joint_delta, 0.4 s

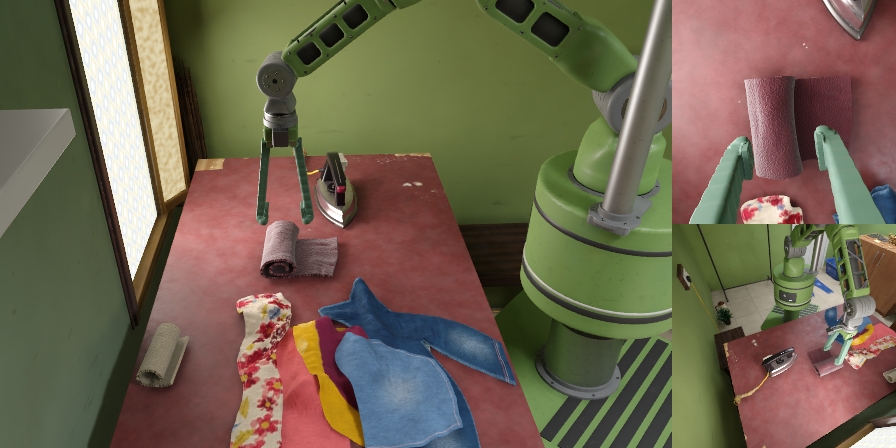R joints -36 51 78 0 51 81, 614 401 908, 1 1 -100, -71 -71 -1, 74. Torso joints 20. Camera -276 1202 1638, 57 -62 -54, -74 -67 -1

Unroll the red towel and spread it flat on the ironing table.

R509414657500436491481
